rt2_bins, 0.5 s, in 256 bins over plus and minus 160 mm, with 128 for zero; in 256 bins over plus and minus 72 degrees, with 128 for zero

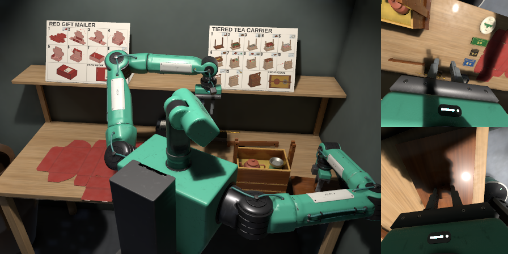R 660 -362 824, 0 2 -100, -92 -38 0, 30. L 516 151 1135, -1 0 -100, -50 86 0, 30. Base. Camera -591 -434 1868, 72 43 -55, 52 -85 1

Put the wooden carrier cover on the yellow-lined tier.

0 198 180 180 126 127 130 210 128 128 128 128 128 128 186 128 128 128
